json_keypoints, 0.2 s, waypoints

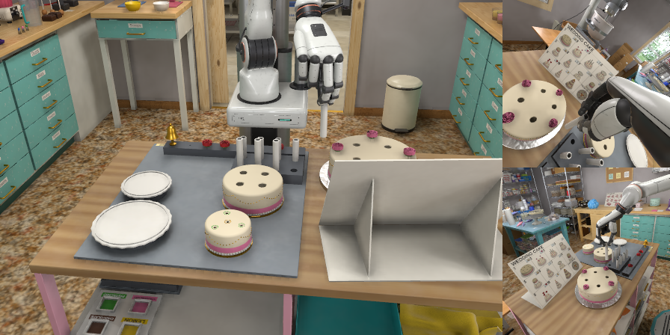R 612 226 249, 0 0 -100, 95 33 0, 7, tips 22 52 176, 34 81 178, 9 78 178, -14 61 79, -31 59 72. Base. Camera 1763 181 694, -86 -11 -50, -12 99 -2
{"arm": {"points": [611.8, 226.2, 369.3, 599.8, 221.8, 249.3, 624.9, 230.4, 249.4], "thumb": [22.1, 51.8, 176.4], "index": [33.9, 80.9, 177.5], "middle": [9.2, 78.4, 178.4], "ring": [-14.3, 61.0, 79.5], "little": [-31.3, 59.5, 72.2]}, "base": [0.0, 0.0, 0.000]}

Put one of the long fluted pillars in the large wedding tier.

{"arm": {"points": [599.3, 274.7, 371.4, 589.4, 272.0, 251.5, 608.4, 278.3, 251.4], "thumb": [22.0, 61.3, 173.6], "index": [33.0, 76.9, 176.0], "middle": [8.9, 73.2, 176.2], "ring": [-14.3, 60.6, 79.4], "little": [-30.7, 59.5, 72.3]}, "base": [-0.1, 0.0, 0.000]}
